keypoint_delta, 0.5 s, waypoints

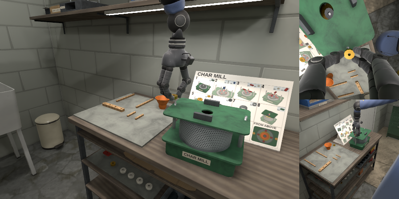R 99 210 632, 0 100 1, -89 1 -46, 22, tips 0 -25 176, 15 20 178, -15 19 178. Base. Camera 433, 0 35 94, 100 -1 0

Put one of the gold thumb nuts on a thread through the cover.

R510503496488499493514499505t500509497i500493498m500494498 B500500500
